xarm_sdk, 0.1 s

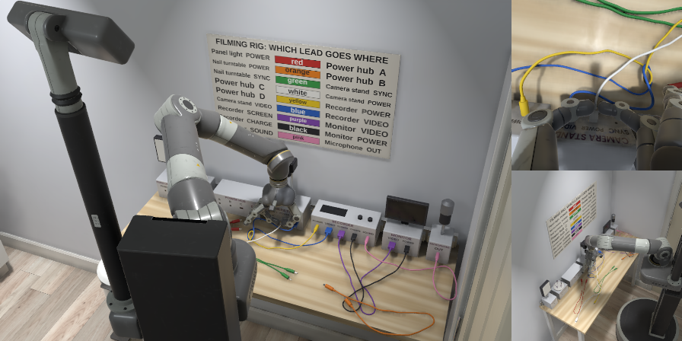R 589 -99 45, -3 0 -100, 17 99 0, 5, tips 0 -16 158, 30 114 165, 0 12 159, -30 113 167. Base. Camera -810 -318 1312, 79 17 -59, 16 -99 -6
arm.set_servo_cartesian([588.7, -98.8, 45.1, -179.8, -1.5, 170.4])
arm.set_gripper_position(26)
arm.move_thumb(0.0, -16.1, 157.9)
arm.move_index(30.3, 114.3, 165.3)
arm.move_middle(0.0, 11.9, 158.9)
arm.move_ring(-30.3, 112.5, 166.6)
base.move(0.0, 0.0, 0.0)

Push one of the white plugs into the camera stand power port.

arm.set_servo_cartesian([586.5, -98.4, 48.0, -179.8, -1.6, 170.6])
arm.set_gripper_position(102)
arm.move_thumb(0.0, -23.1, 157.8)
arm.move_index(30.3, 124.3, 157.3)
arm.move_middle(0.0, 19.6, 160.2)
arm.move_ring(-30.3, 124.5, 156.6)
